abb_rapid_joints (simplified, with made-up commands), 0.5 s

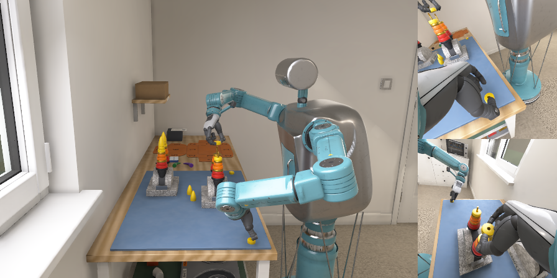R joints 120 45 -95 114 114 -49 23, 439 -41 232, -33 26 -91, 63 78 0, 16, tips 17 24 106, 17 67 108, 6 44 67. L joints 85 79 -91 102 127 -81 -67, 342 342 41, -43 -1 -90, -2 100 0, 25, tips 16 -19 107, 16 -74 108, 6 -43 74. Torso joints 205. Base. Camera 514 1286 573, -3 -97 -23, -100 2 1
T_ROB_R: MoveAbsJ [120.2,44.7,-95.3,114.4,114.1,-48.8,23.0], v10, fine, tool0;
T_ROB_R: g_MoveTo 16.3;
T_ROB_R: Set_thumb [16.8,24.3,106.1];
T_ROB_R: Set_index [17.3,66.8,107.6];
T_ROB_R: Set_middle [6.4,44.5,67.1];
T_ROB_L: MoveAbsJ [85.4,78.6,-91.0,101.5,127.2,-80.6,-66.7], v10, fine, tool0;
T_ROB_L: g_MoveTo 24.7;
T_ROB_L: Set_thumb [16.2,-19.0,106.7];
T_ROB_L: Set_index [16.3,-74.2,107.8];
T_ROB_L: Set_middle [6.3,-43.2,73.9];
Set_torso [205.1];
Set_base [0.0,0.0,0.0];

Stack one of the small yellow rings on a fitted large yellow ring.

T_ROB_R: MoveAbsJ [119.3,44.7,-95.7,114.6,113.2,-48.2,22.9], v20, fine, tool0;
T_ROB_R: g_MoveTo 14.2;
T_ROB_R: Set_thumb [16.6,25.7,105.5];
T_ROB_R: Set_index [17.3,64.3,106.6];
T_ROB_R: Set_middle [6.4,44.4,67.2];
T_ROB_L: MoveAbsJ [84.9,78.3,-91.2,101.1,127.1,-80.1,-67.2], v10, fine, tool0;
T_ROB_L: g_MoveTo 21.6;
T_ROB_L: Set_thumb [16.2,-20.6,107.1];
T_ROB_L: Set_index [16.6,-72.4,108.3];
T_ROB_L: Set_middle [6.3,-43.4,74.4];
